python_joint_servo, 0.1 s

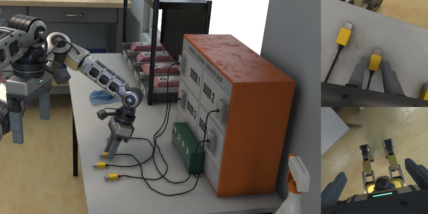R joints 148 15 -94 88 146 -102 77, 279 -9 330, 0 0 -100, 0 -100 0, 110. L joints -17 120 -10 98 -51 78 28, 305 455 17, -30 -17 -94, -50 87 0, 29. Torso joints 241. Base. Camera 720 -813 782, -18 90 -40, 97 22 7
right.servo_j([2.584, 0.254, -1.646, 1.528, 2.552, -1.779, 1.346])
right.gripper.move(0.110)
left.servo_j([-0.295, 2.087, -0.173, 1.707, -0.896, 1.362, 0.496])
left.gripper.move(0.029)
torso.move(0.241)
base.move(0.000, 0.000, 0.000)

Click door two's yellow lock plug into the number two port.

left.gripper.move(0.000)
